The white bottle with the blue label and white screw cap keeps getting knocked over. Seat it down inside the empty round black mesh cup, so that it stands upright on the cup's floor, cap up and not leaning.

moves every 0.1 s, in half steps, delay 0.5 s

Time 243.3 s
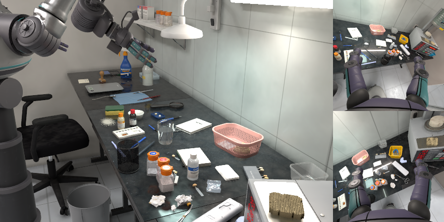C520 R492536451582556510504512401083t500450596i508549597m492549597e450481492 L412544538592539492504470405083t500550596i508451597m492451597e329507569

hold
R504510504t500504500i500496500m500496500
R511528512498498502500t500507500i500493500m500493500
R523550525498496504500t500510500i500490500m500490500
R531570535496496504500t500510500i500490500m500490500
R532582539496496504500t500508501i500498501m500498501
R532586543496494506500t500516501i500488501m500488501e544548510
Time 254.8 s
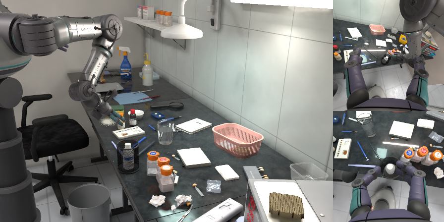C520 R463601509558571540557500418025t500481596i508518597m492517596e453528525 L412544538592539492504470405083t500550596i508451597m492451597e329507569

hold
hold
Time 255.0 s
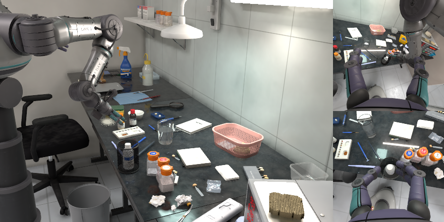C520 R463601509558570541557500418025t500481596i508518597m492517596e453528525 L412544538592539492504470405083t500550596i508451597m492451597e329507569

hold
hold
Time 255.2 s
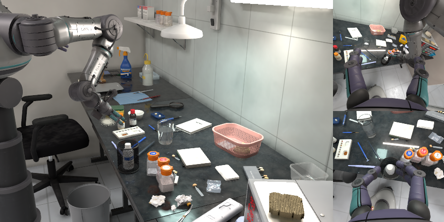C520 R463601509558570541557500418025t500481596i508518597m492517596e453529525 L412544538592539492504470405083t500550596i508451597m492451597e329507569

hold
hold
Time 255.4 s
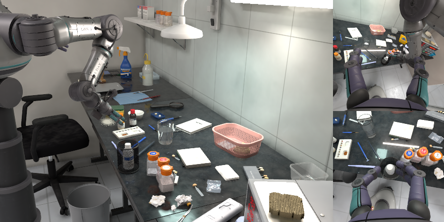C520 R463601509558570541557500418025t500481596i508518597m492517596e453529525 L412544538592539492504470405083t500550596i508451597m492451597e329507569

hold
hold
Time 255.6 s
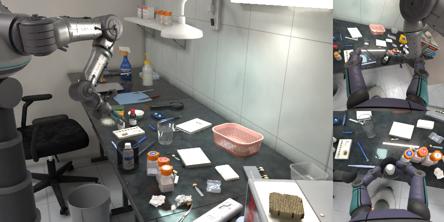C520 R463601509558570541557500418025t500481596i508518597m492517596e453529525 L412544538592539492504470405083t500550596i508451597m492451597e329507569

done
